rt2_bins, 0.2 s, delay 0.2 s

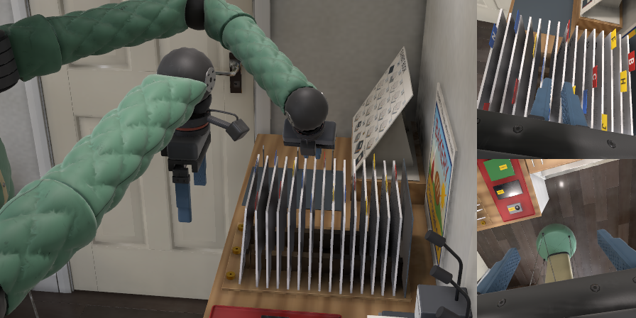R 626 -147 487, 0 0 -100, 0 -100 0, 110. L 797 333 336, 4 62 -79, 100 -6 0, 16. Base. Camera 869 -1155 1081, -14 88 -46, 99 15 -2

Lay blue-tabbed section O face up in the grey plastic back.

0 127 129 128 128 128 128 0 127 128 115 127 128 128 225 128 128 128
